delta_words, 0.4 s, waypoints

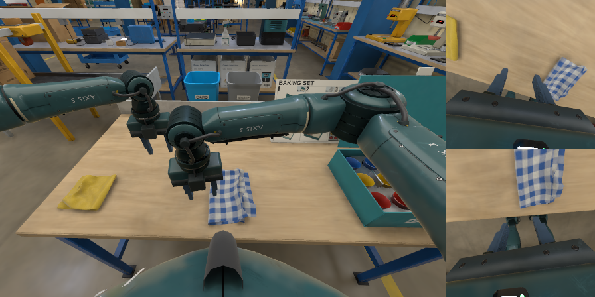R -54 379 239, 5 100 2, 99 -5 13, 51. L -204 370 394, 1 100 0, 99 -1 16, 52. Base. Head 0 43. Camera 557, 0 68 73, 100 0 0

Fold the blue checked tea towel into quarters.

R right 19 down 73 away 12 cw 7 tipleft 1 L right 128 down 75 away 28 cw 7 tipright 2 E500500
